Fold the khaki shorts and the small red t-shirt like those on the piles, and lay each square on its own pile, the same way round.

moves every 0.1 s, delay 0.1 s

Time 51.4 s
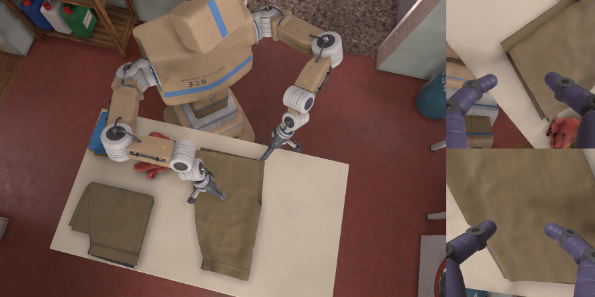C575 R494791285529594481425534556052t500465646i500534647e423722316 L546791324474594477452466419052t500535646i500466647e586719392

R513499513507506500500e518495504 L514500505505485500500
R513499513507506500500e518498503 L513499505505485500500
R512500512507506500500 L513499505505486500500
R512501512507507500500 L513500505506485500500
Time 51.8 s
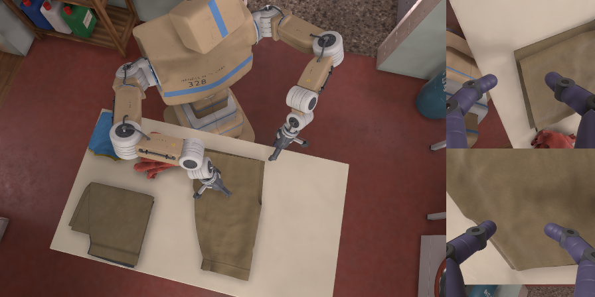C575 R499791290528595488430529565052t500465646i500534647e428721317 L551791326478595478469472409052t500535646i500466647e587719392

R513500513507507500500 L513501504506485500500
R514500514507506500500e519500505 L512501505505485500500
R513501513506506500500e518498506 L512501505505486500500
R513501513506506500500e518500505 L512501505505486500500
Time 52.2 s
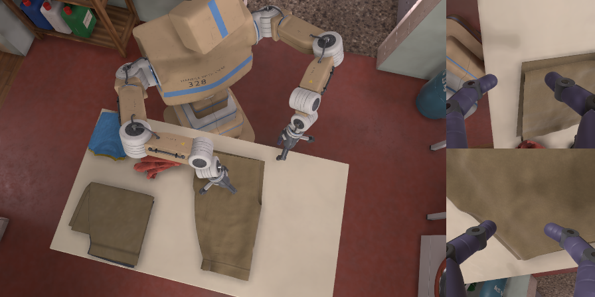C575 R506792295526596496438520576052t500465646i500534647e437721319 L558792327482597482493481402052t500535646i500466647e587719392

R514500513507506500500 L512501505505485500500
R514502513507506500500 L511501505505485500500e495498497
R514502513507506500500 L511502505506485501500e493496497
R514502514507507500500 L511501505506485501500e494499496
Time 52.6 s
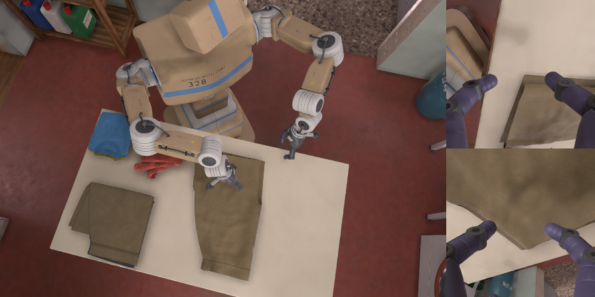C575 R513793301526596504445512583052t500465646i500534647e444722320 L564793329485598487515489402052t500535646i500466647e586718392

R514502513507507500500 L511502505505486500500e494499496
R515503513507506500500 L511503505505486500500e494499496
R514503513506506500500 L510502505505486500500e494500495
R511502511505505500500 L507502504504488500500
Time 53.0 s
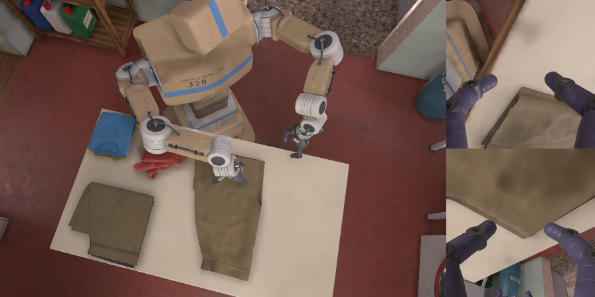C575 R519795306527596511454503589052t500465646i500534647e451725323 L569795330487599492536497407052t500535646i500466647e585718391

R508501508504504499500 L504502503503491500500
R503501505 L502500502
L500499502
R498499501500500500500
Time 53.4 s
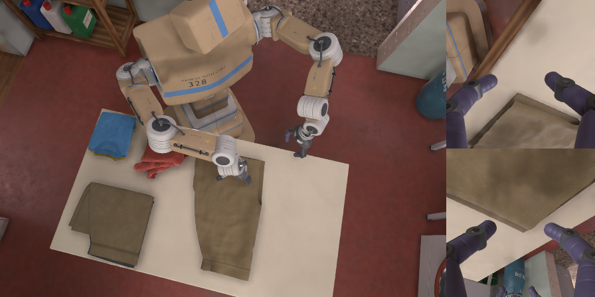C575 R522796308528595513457500590052t500465646i500534647e453726323 L570795331487599493543499410052t500535646i500466647e584718391

hold
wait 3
R498499502 L498499501
R497500501
L498499501
